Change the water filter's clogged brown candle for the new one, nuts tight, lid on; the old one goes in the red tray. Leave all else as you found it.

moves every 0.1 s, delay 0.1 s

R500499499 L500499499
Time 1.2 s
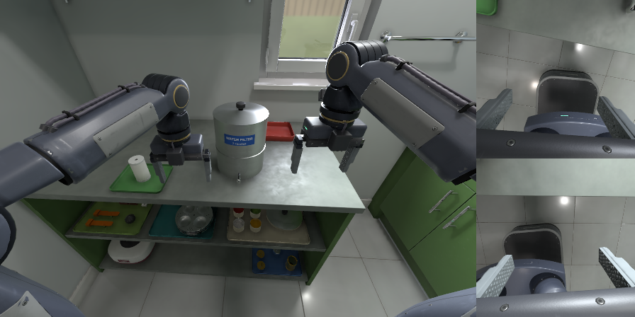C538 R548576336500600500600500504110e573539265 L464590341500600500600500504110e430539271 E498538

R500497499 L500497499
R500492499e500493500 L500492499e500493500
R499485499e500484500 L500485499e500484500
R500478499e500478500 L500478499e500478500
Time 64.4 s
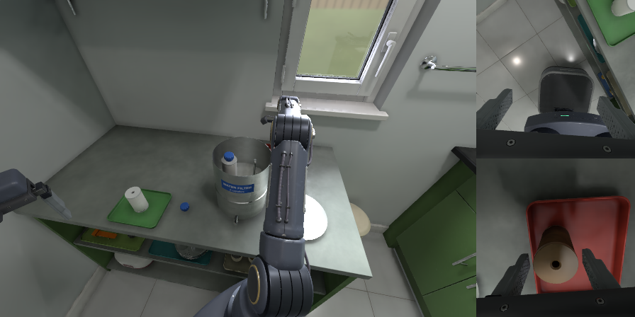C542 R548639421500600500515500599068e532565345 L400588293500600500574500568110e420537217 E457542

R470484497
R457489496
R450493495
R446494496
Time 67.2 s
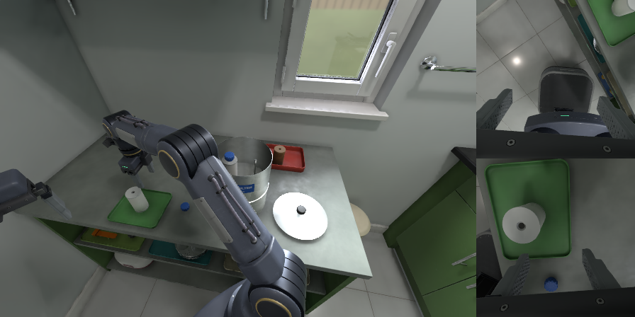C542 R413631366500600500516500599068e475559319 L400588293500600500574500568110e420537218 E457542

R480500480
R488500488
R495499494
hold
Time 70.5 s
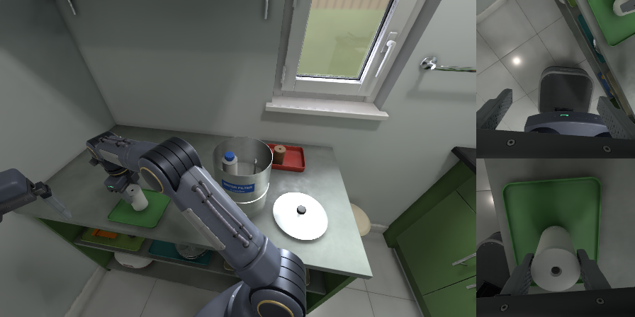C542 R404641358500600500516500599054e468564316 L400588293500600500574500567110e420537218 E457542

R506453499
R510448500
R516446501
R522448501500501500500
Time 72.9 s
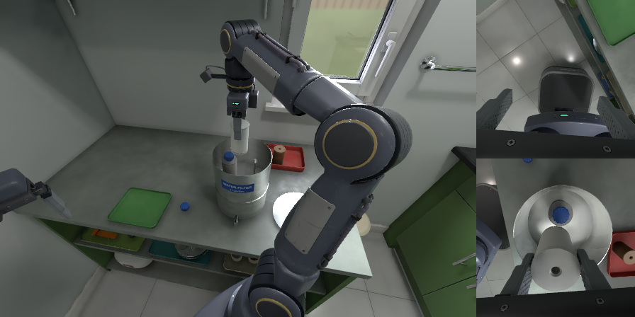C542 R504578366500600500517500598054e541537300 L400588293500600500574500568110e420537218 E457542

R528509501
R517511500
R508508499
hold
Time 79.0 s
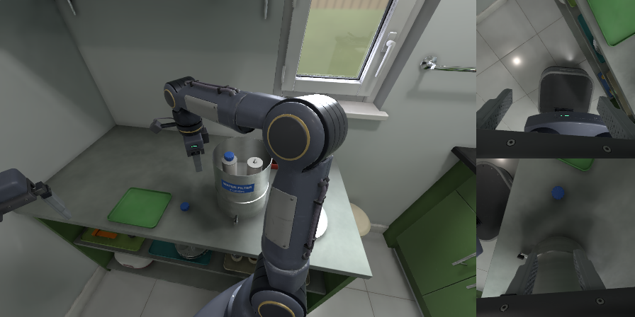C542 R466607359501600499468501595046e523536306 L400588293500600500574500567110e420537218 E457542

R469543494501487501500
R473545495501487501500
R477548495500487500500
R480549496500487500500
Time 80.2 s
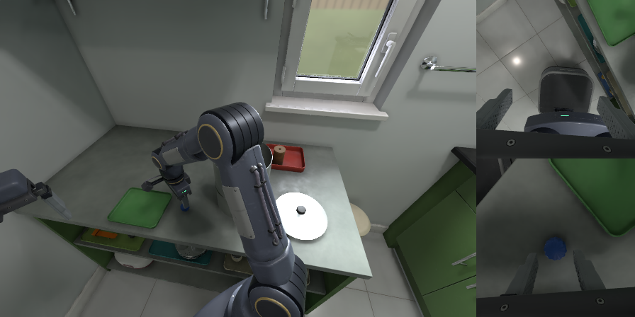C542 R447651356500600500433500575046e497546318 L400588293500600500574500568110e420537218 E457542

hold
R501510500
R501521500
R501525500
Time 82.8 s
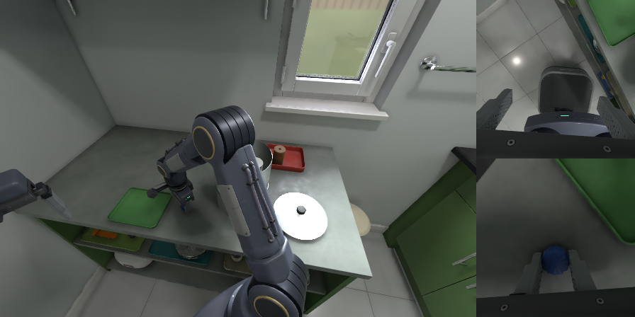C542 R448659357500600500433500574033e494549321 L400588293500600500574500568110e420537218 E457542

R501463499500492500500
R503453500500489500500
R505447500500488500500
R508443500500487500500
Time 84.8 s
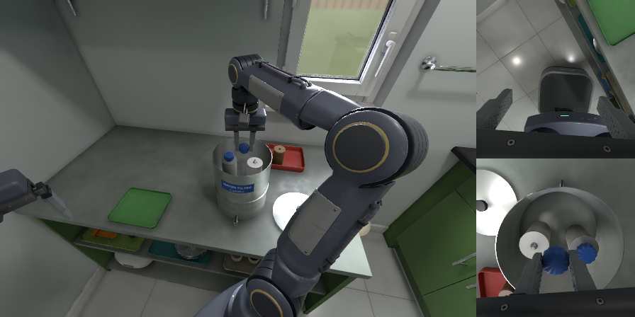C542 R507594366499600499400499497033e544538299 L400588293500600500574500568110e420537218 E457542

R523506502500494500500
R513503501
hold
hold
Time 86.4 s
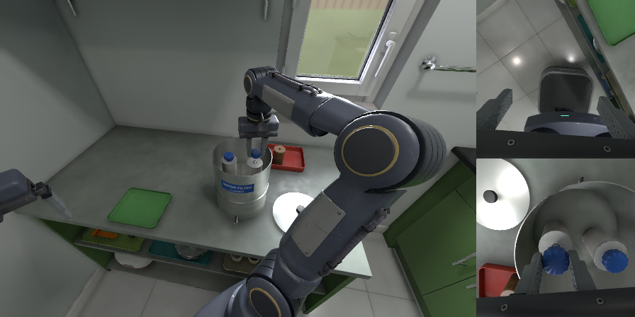C542 R514602367500600500400500490033e547538296 L400588293500600500574500568110e420537218 E457542

R500507499
R501506499
R501505499
R500505499
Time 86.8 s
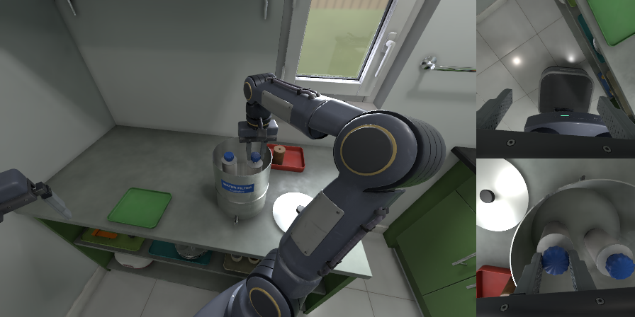C542 R514605367500600500400500490033e547538296 L400588293500600500574500568110e420537218 E457542

R500504499
R500503499
hold
hold
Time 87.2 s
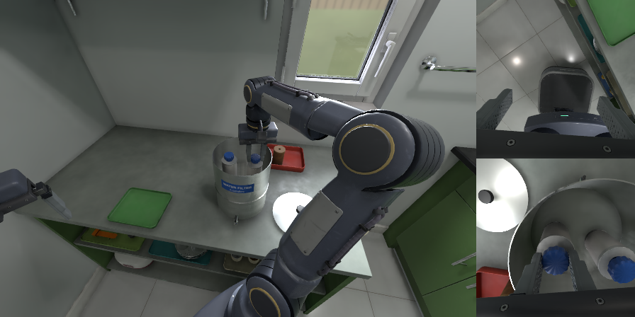C542 R514606367500600500400500490033e546538297 L400588293500600500574500567110e420537218 E457542

R500502499500522500500
R500502499500544500500
R500502499500555500500
R500502499500556500500
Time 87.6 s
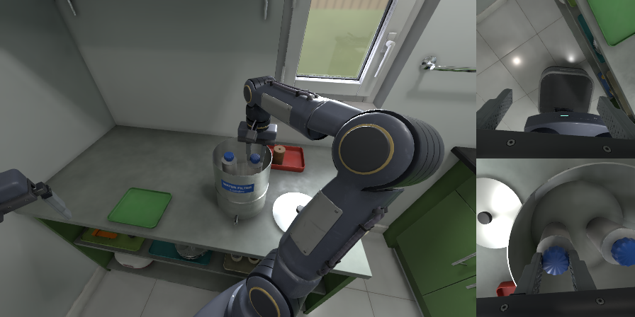C542 R514606367500600500404500529033e546538297 L400588293500600500574500568110e420537218 E457542

R500502499501556500500
R500502499501556500500
R500502499500557500500
R500502499500557500500
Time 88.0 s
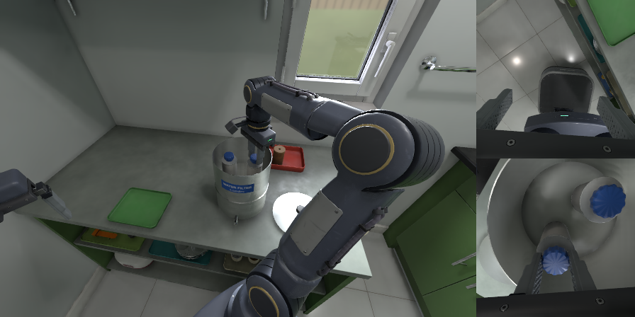C542 R514606367501600500454500589033e546538296 L400588293500600500574500568110e420537218 E457542

R500502499501556500500
R500502499501556500500
R500502499501556500500
R500502499501557500500
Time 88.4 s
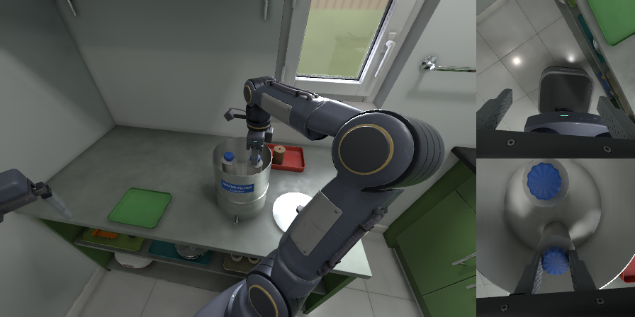C542 R514606367500600500531500595033e546538296 L400588293500600500574500568110e420537218 E457542

R500502500501556500500
R500502500501555500500
R500502500501556500500
R500502500501557500500
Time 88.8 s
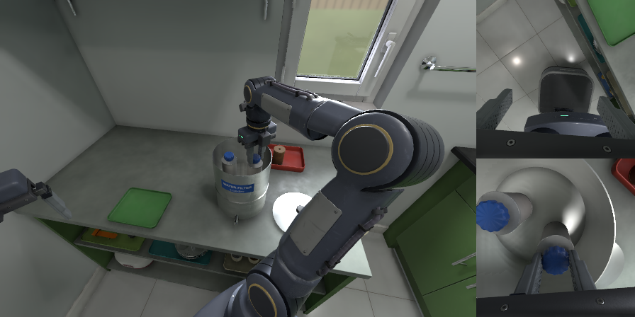C542 R514606367500600500590500544033e546538296 L400588293500600500574500568110e420537218 E457542

R500502500500556500500
R500502500500556500500
R500502500501557500500
R500502500501556500500
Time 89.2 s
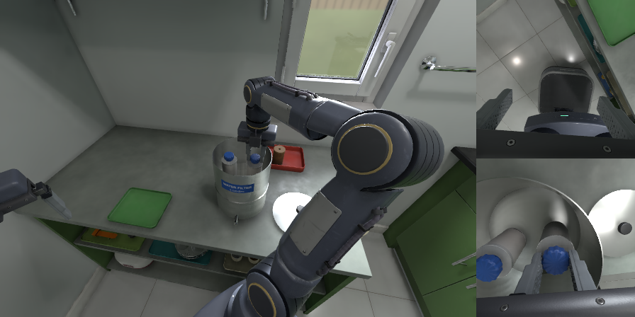C542 R514606367500600500594500467033e546538296 L400588293500600500574500568110e420537218 E457542

R501502500500556500500
R501502500500556500500
R501502500501557500500
R501502500501556500500
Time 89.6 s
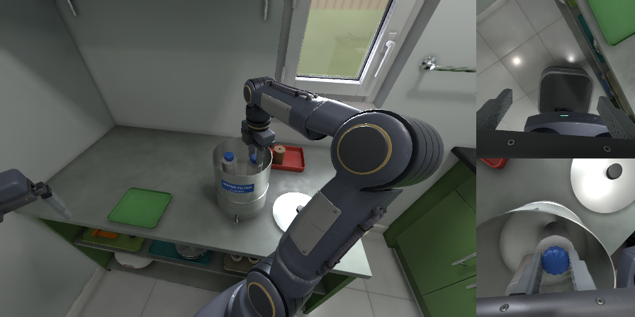C542 R514606367500600500542500409033e546537296 L400588293500600500574500568110e420537218 E457542

R501502500500556500500
R501502499500557500500
R501502499501556500500
R501502499501552500500
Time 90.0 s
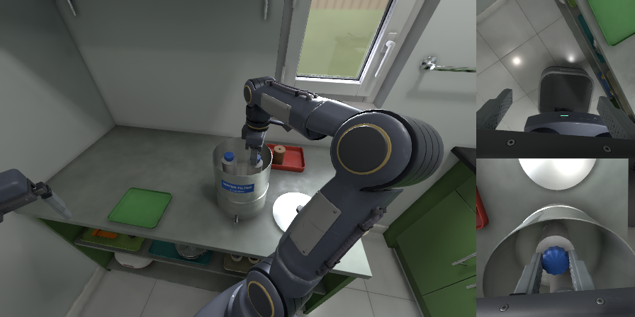C542 R514606367500600500464500407033e546537296 L400588293500600500574500568110e420537218 E457542

R501502499500534500500
hold
hold
hold
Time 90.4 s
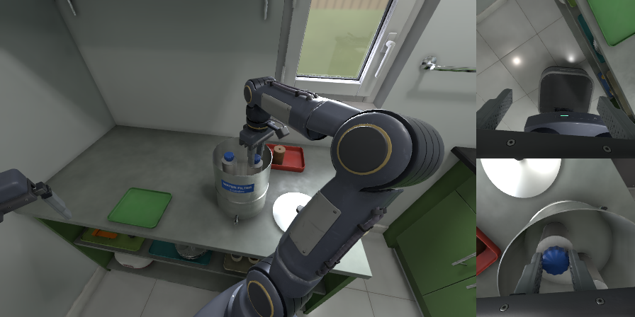C542 R514606367500600500431500428033e546537296 L400588293500600500574500567110e420537218 E457542

R501502499500500500512
hold
hold
hold
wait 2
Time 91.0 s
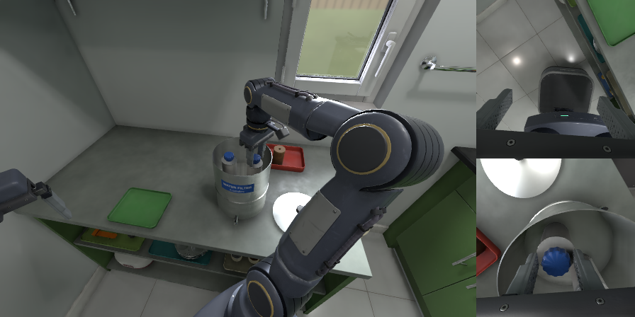C542 R514607367500600500431500428045e545537296 L400588293500600500574500568110e420537218 E457542

R500499499500488500500
R500499499500466500500
R500499499500449500500
R500499499500442500500
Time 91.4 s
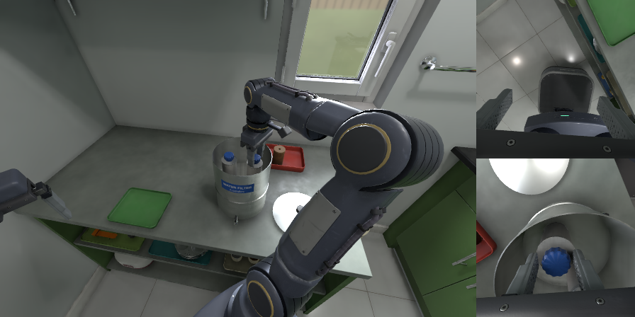C542 R514607367500600500456500410045e545537296 L400588293500600500574500567110e420537218 E457542

R500499499500442500500
R500499499500442500500
R500499499500441500500
R500499499500441500500
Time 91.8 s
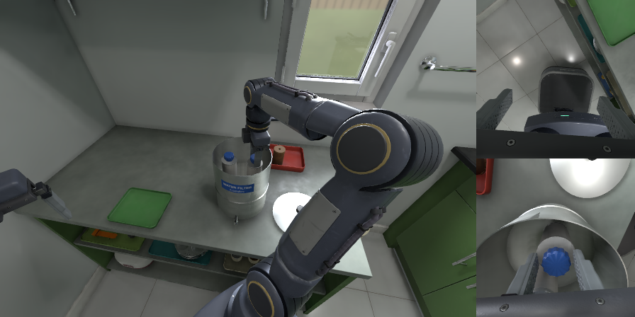C542 R514607367500600500527500404045e545537296 L400588293500600500574500568110e420537218 E457542

R500499498500441500500
R501499498500441500500
R501499499500442500500
R500499499500441500500
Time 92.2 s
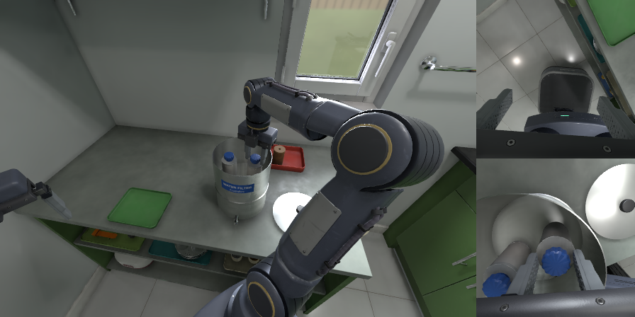C542 R514607367500600500590500456045e546537296 L400588293500600500574500568110e420537218 E457542

R500499499500441500500
R500499499500442500500
R500499499500443500500
R500499499500442500500
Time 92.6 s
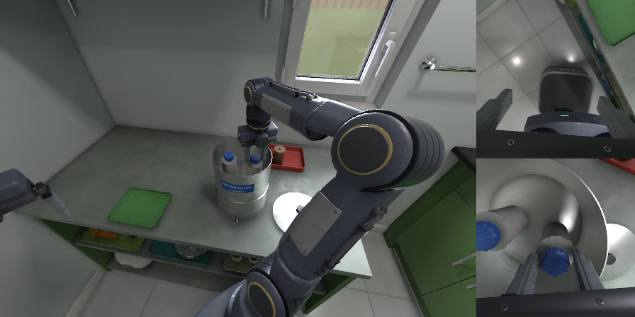C542 R514607367500600500589500546045e546537296 L400588293500600500574500568110e420537218 E457542

R500499499500441500500
R500499499500441500500
R501499499500442500500
R501499499500441500500
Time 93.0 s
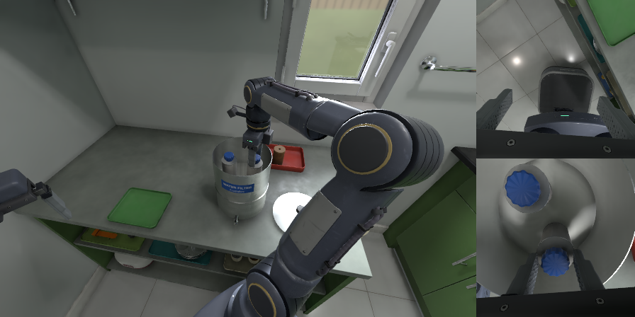C542 R514607367500600500535500594045e546538296 L400588293500600500574500568110e420537218 E457542

R500499499501443500500
R500499499501443500500
R500499498500441500500
R500499498500442500500
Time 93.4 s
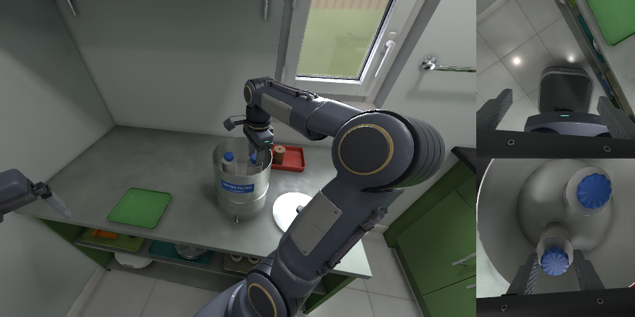C542 R514607367500600500453500588045e546538296 L400588293500600500574500568110e420537218 E457542

R500499499500454500500
R501499499500476500500
hold
hold
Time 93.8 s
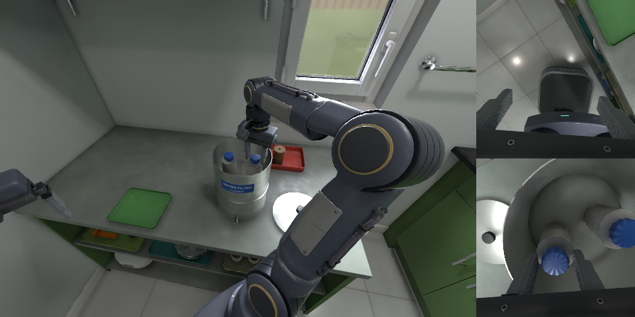C542 R514606367500600500410500545045e546538296 L400588293500600500574500568110e420537218 E457542

R500500499501500500478
hold
R500499499500500500500
hold
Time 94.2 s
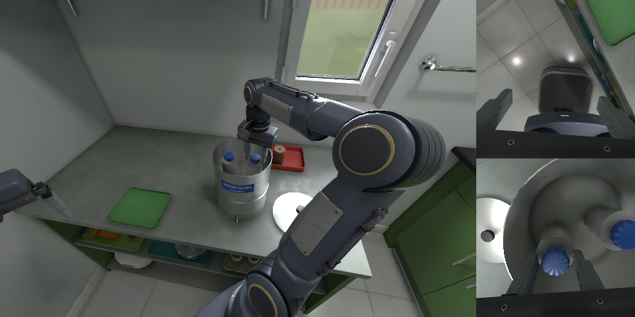C542 R514607367500600501410500544045e546538296 L400588293500600500574500568110e420537218 E457542

hold
hold
R500499499500513500500
R500499499500535500500
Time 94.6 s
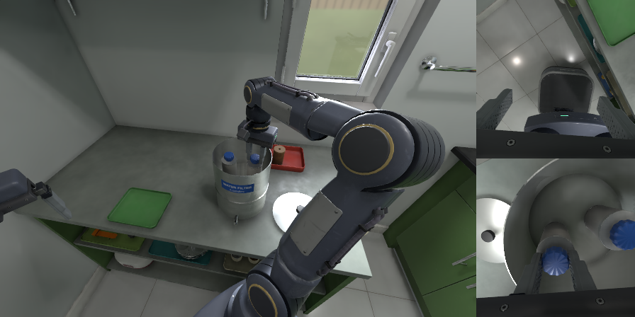C542 R514606367500600500410500544033e546538296 L400588293500600500574500567110e420537218 E457542

R500500499500552500500
R500500499500557500500
R500500499500558500500
R500500499500559500500
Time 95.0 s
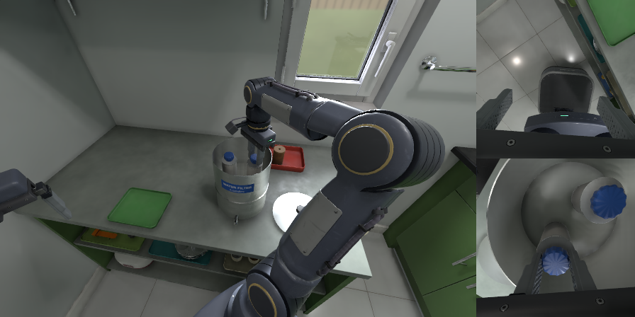C542 R514607367500600500453500588033e546538296 L400588293500600500574500568110e420537218 E457542

R500500499500558500500
R500500499500560500500
R500500499500558500500
R500500499500558500500
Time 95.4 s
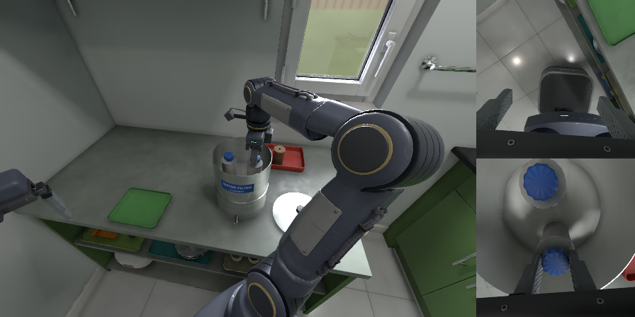C542 R514607367500600500535500594033e546538296 L400588293500600500574500568110e420537218 E457542

R500500499500558500500
R500500499501558500500
R500500500501559500500
R500500500500559500500
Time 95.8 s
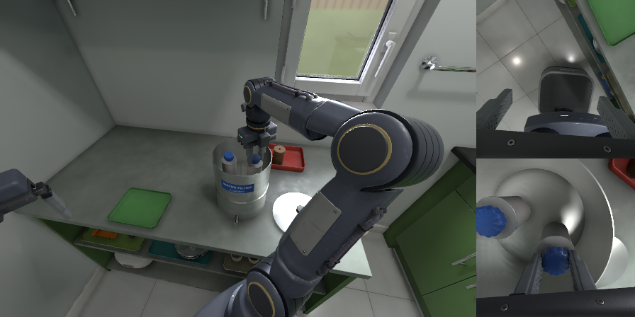C542 R514607367500600500593500537033e546537296 L400588293500600500574500568110e420537218 E457542

R500500500500558500500
R500500500501559500500
R500500500501559500500
R501500499501558500500
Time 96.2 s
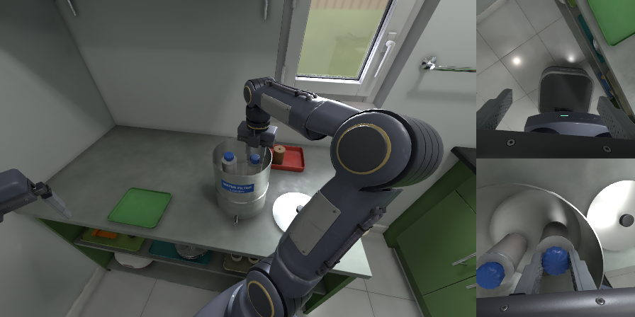C542 R514607367500600500584500446033e545537296 L400588293500600500574500567110e420537218 E457542

R501500499500558500500
R501501499500557500500
R500501499501558500500
R500501499500558500500
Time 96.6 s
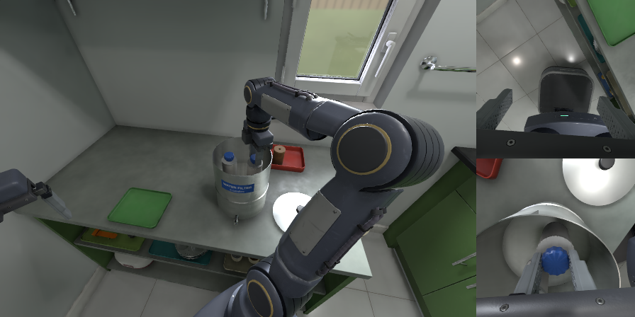C542 R514607367500600500527500404033e546537296 L400588293500600500574500568110e420537218 E457542

R500501499500559500500
R501501499500558500500
R501501499500546500500
R501501499500525500500
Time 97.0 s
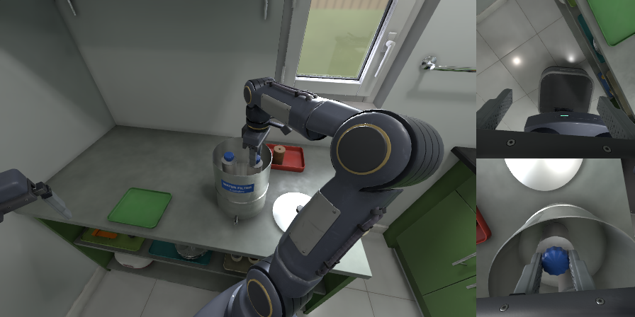C542 R514607367500600500448500415033e545537296 L400588293500600500574500567110e420537218 E457542

hold
hold
hold
R500501499500499500511
hold
